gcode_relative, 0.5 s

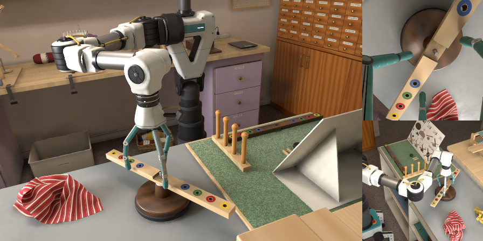R 605 -343 99, 1 0 -100, 52 -85 1, 117, tips 0 -29 200, 72 42 200, -72 41 200. Base. Camera 1261 -475 588, -85 28 -46, 34 94 -6

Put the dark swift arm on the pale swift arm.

G91 G1 X-23.4 Y69.7 Z59.4 A-4.9 B-20.3 C5.8 S116.6
